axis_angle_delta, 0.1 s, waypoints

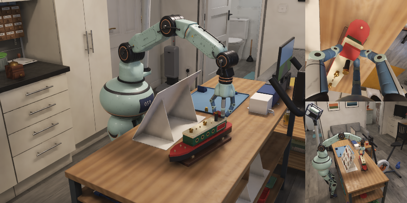R 626 -168 136, -1 0 -100, 98 -21 -1, 38, tips 0 -45 147, 14 11 148, -15 10 149. Base. Camera 1090 -1441 719, -52 77 -37, 84 55 -2

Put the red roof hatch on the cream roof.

position: 0.0 0.0 -0.9; rotation: -0.56 -0.48 0.67 0.8; gripper: 2.3; thumb: 0.0 0.8 -0.1; index: -0.1 -0.4 -0.1; middle: 0.1 -0.4 -0.1
base: 0.0 0.0 0.0
